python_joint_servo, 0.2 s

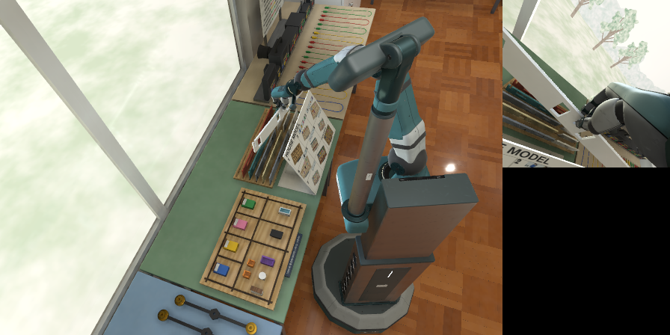R joints -43 20 113 7 -16, 462 380 1161, 15 -9 -99, 57 82 1, 0, tips 16 41 125, 22 55 126, 4 55 126. Torso joints 797. Base. Camera -566 397 2203, 57 10 -82, -1 -99 -12
arm.servo_j([-0.749, 0.355, 1.980, 0.129, -0.274])
arm.gripper.move(0.000)
arm.move_thumb(0.016, 0.041, 0.125)
arm.move_index(0.022, 0.055, 0.126)
arm.move_middle(0.004, 0.055, 0.126)
torso.move(0.797)
base.move(0.000, 0.000, 0.000)

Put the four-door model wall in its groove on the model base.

arm.servo_j([-0.747, 0.359, 1.974, 0.131, -0.276])
arm.move_thumb(0.018, 0.064, 0.114)
arm.move_index(0.020, 0.042, 0.120)
arm.move_middle(0.005, 0.046, 0.121)
base.move(-0.052, 0.003, -0.113)
